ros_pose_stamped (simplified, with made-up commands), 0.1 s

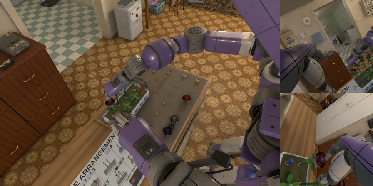R 621 114 220, 32 -17 -93, 54 84 3, 28, tips 15 15 125, 18 73 126, 7 44 74, -10 40 66. L 343 350 502, 40 -27 -88, -83 29 -47, 96, tips 15 12 123, 21 -106 124, 4 -106 125, -13 -107 122. Base. Camera 223 503 909, 33 -52 -78, -88 -46 -7
right_pose: {position: {x: 0.6208, y: 0.1138, z: 0.2199}, orientation: {x: 0.279, y: 0.943, z: -0.037, w: 0.179}}
right_gripper: {position: 0.0282}
right_thumb: {thumb_x: 0.0152, thumb_y: 0.0153, thumb_z: 0.1247}
right_index: {index_x: 0.0175, index_y: 0.0734, index_z: 0.1255}
right_middle: {middle_x: 0.0066, middle_y: 0.0436, middle_z: 0.0744}
right_ring: {ring_x: -0.0100, ring_y: 0.0402, ring_z: 0.0655}
left_pose: {position: {x: 0.3428, y: 0.3498, z: 0.5018}, orientation: {x: -0.547, y: 0.799, z: -0.231, w: 0.094}}
left_gripper: {position: 0.0960}
left_thumb: {thumb_x: 0.0150, thumb_y: 0.0120, thumb_z: 0.1231}
left_index: {index_x: 0.0211, index_y: -0.1057, index_z: 0.1242}
left_middle: {middle_x: 0.0040, middle_y: -0.1062, middle_z: 0.1253}
left_ring: {ring_x: -0.0125, ring_y: -0.1069, ring_z: 0.1215}
base: {forward: 0.0000, left: 0.0000, turn_left: 0.000}

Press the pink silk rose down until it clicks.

right_pose: {position: {x: 0.6208, y: 0.1146, z: 0.2274}, orientation: {x: 0.279, y: 0.943, z: -0.038, w: 0.178}}
right_gripper: {position: 0.0305}
right_thumb: {thumb_x: 0.0151, thumb_y: 0.0152, thumb_z: 0.1247}
right_index: {index_x: 0.0154, index_y: 0.0785, index_z: 0.1255}
right_middle: {middle_x: 0.0066, middle_y: 0.0436, middle_z: 0.0741}
right_ring: {ring_x: -0.0100, ring_y: 0.0402, ring_z: 0.0651}
left_pose: {position: {x: 0.3428, y: 0.3500, z: 0.5013}, orientation: {x: -0.548, y: 0.799, z: -0.231, w: 0.094}}
